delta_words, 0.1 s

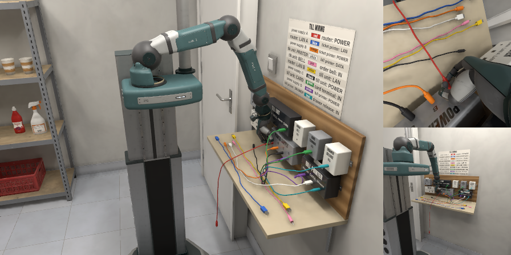R 352 709 1332, 45 75 -48, -24 62 75, 0, tips 21 36 106, 19 56 109, 6 45 63. Base. Camera 1664, -1 41 91, 100 3 0

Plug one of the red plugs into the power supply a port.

R left 1 up 1 tipaway 0t500520486i504480485m500500500 B500500500
